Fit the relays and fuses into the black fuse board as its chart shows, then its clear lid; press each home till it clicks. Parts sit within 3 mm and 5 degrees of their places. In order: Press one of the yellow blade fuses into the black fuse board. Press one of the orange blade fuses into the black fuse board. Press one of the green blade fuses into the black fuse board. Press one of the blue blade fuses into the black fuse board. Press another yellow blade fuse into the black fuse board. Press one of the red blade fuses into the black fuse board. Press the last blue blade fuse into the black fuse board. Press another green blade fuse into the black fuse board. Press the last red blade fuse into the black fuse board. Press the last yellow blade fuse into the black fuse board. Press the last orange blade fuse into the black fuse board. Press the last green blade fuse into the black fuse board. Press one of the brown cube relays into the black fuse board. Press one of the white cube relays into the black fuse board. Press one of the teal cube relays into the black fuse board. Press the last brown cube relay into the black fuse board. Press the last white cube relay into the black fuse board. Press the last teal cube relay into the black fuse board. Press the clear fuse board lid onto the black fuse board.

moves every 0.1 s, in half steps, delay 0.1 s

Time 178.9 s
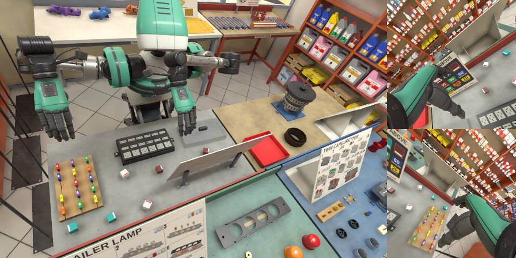C548 R421635358500600501546500411096t515488623i521606624m504606625r487607622l472604602e363636428 L505643379500600500454500589096t515512623i521394624m504394625r487393622l472396602e559617455

hold
R501496502 L500496500
R499488503e499488503 L499488503e500502496
R499476503e498476505 L499476503e498500492
R497464504e496462509 L499464503e495490496
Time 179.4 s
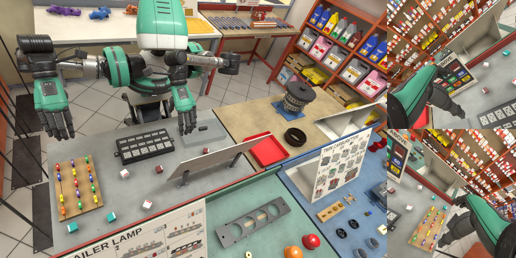C548 R421633358500600501546501411096t515488623i521606624m504606625r487607622l472604602e363635428 L505641380500600500454500589096t515512623i521394624m504394625r487393622l472396602e558617455

R499458503e496448514 L499458503499500498500e493482499
R499450503497500499500e496436518 L499450503e491476500
R498446501e498432517 L499448503e489472501
R500448500e499436514 L500450500e490470503
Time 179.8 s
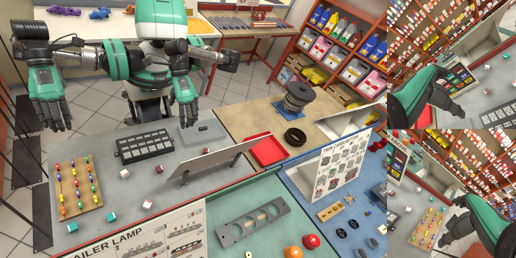C548 R421624359500600500546500411096t515488623i521606624m504606625r487607622l472604602e362625431 L505632380500600499454501589096t515512623i521394624m504394625r487393622l472396602e557614454

R502456499e499442512 L500456500e490470503
R502462499e498450510 L500462500e493470504
R500464500e498452508 L500464500e496472505
R500460500e498450508 L500460500e493468504
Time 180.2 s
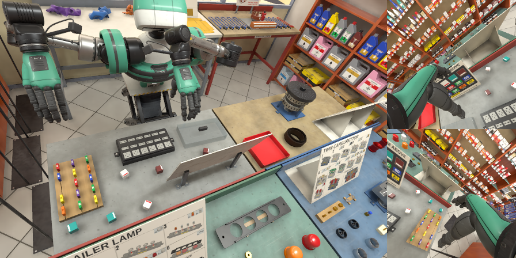C548 R421615359500600500546500411096t515488623i521606624m504606625r487607622l472604602e362612434 L505623380500600500454501589096t515512623i521394624m504394625r487393622l472396602e554607455

R500456500e499444507 L500456500e493466504
R500454500e499442507 L500454500e493464504
R500452500e499442507 L500454500e493464504
R500454500e499444507 L502456499e493464504
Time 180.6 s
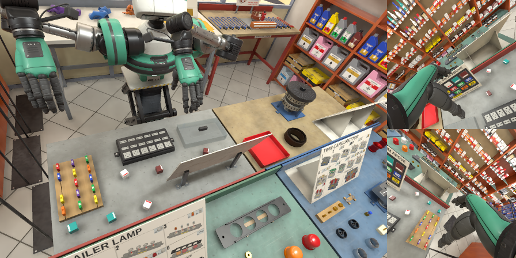C548 R421605359500600500546500411096t515488623i521606624m504606625r487607622l472604602e362600436 L505613380500600499454501589096t515512623i521394624m504394625r487393622l472396602e553600455

R500458500e498448505 L502458499e495464503
R502456499e500446504 L502456499e493464504
R502456499500500500500e500446504 L500456500e495464503
R500454500e502446504 L500456500e494464501
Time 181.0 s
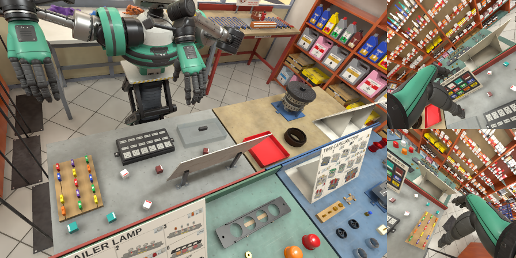C548 R421596359500600500546500411096t515488623i521606624m504606625r487607622l472604602e361589437 L505604380500600500454501589096t515512623i521394624m504394625r487393622l472396602e551592456

R500456500e502448504 L500456500e494466501
R500460500e499454503 L500460500e496470500
R502458499e500454500 L502458499501500502500e495468498
R502456499500500500500e500452500 L501458497e495466498
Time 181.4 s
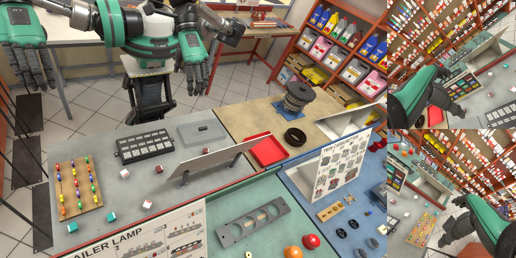C548 R421587359500600500546500411096t515488623i521606624m504606625r487607622l472604602e362578438 L505595380500600500454501589096t515512623i521394624m504394625r487393622l472396602e550585456

R501456497e501450502 L501456497e495466498
R500456500e501452502 L500456500e494468497
R500458500e500456500 L500458500e494472497
R500468500e497464499 L500468500e495478496
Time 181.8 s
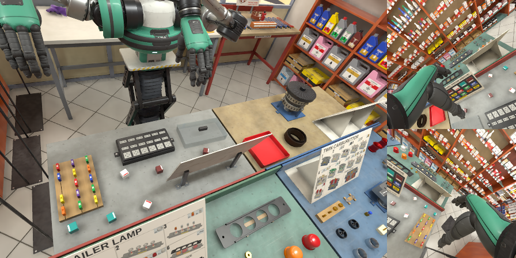C548 R421578358500600500546500411096t515488623i521606624m504606625r487607622l472604602e362568438 L505586380499600500454500589096t515512623i521394624m504394625r487393622l472396602e548578456

R500478500e496474497 L500478500e497488495
R500488500e498486496 L502488499e497500495
Re501496497 Le495506496
hold
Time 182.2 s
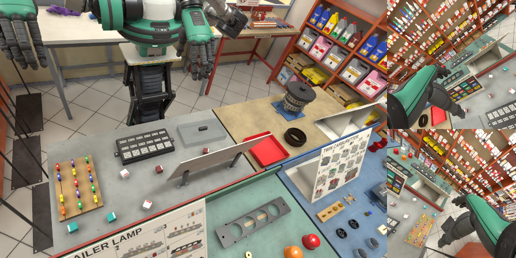C548 R421574358500600500546500411096t515488623i521606624m504606625r487607622l472604602e361562438 L505582379499600500454500589096t515512623i521394624m504394625r487393622l472396602e547575455

hold
hold
R501496502
hold
Ri501500500r500494501l500499500
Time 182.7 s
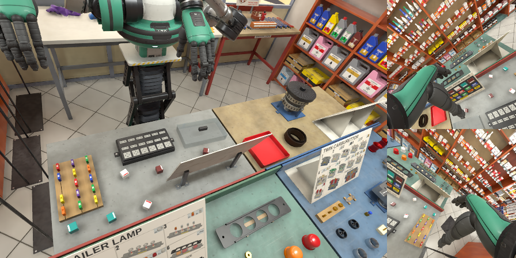C548 R421574358500600500546500411096t515488623i521606624m504606625r487607622l472604602e361562438 L506582379500600500454500589096t515512623i521394624m504394625r487393622l472396602e547576455

Ri502500500m501500500r500467498l502482507
Rm502500500r502439474l505451500
Rm502500500r502447453l507439474
Ri501500500r504472453l505458452
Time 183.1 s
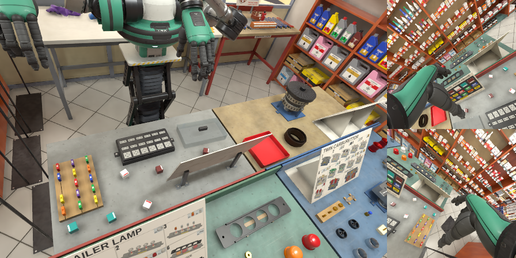C548 R421574358500600500546500411096t515488623i523605624m505606625r487554607l474566607e361562438 L506582379500600500454500589096t515512623i521394624m504394625r487393622l472396602e547576455

Rl503486463
Rr500499492l500500482
Rr500500498l500501496
R489498497t500505501i500492501m500495500r500501496l501501497
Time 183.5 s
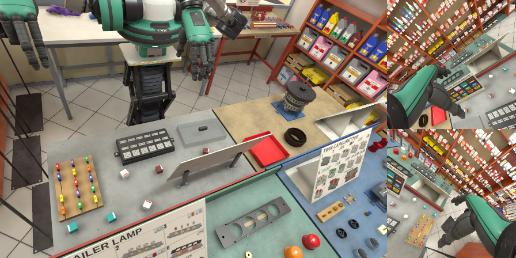C548 R421574358500600500546500411096t515488623i524605624m506606625r490539570l478538562e361562438 L505582379500600500454500589096t515512623i521394624m504394625r487393622l472396602e547576455

R464500492t500510501i500486501m500489500
R445514486500506500500t500511501i500486500m500488500
R443540487500512500500t500513500i500489500m500488500
R450562488501518502500t500512500i500488500m500488500e488616470
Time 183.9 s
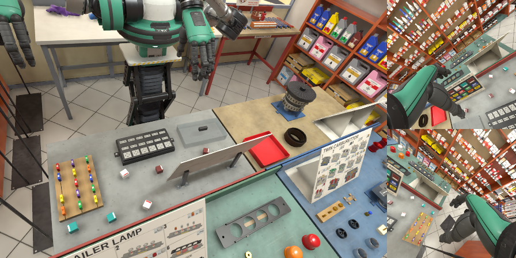C548 R414576356500600500543500410078t515499624i524590625m506595625r490540566l479539560e360567438 L506582379499600500454500589096t515512623i521394624m504394625r487393622l472396602e547576455

R473578492501524502500t500512500i500488500m500488500e515660447
R493590495501532502500t500513500i500488500m500488500e532660449
R500604500503540501500t500511500i500489500m500488500
R502614504501546502500t500510500i500495500m500488500
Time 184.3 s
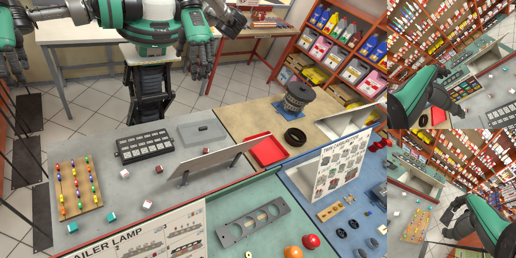C548 R408593354501600500525500403047t515515624i524575625m506579625r490540566l479539560e361596429 L505582379500600500454500589096t515512623i521394624m504394625r487393622l472396602e547576455

R500622504501550502500t500508500i500496500m500495500
R498628505501552502500t500503500m500496500
R497630504501552502500t500503500
R499630503501552502500t501508498i500495499m500494498r500500499l500500499e506548533
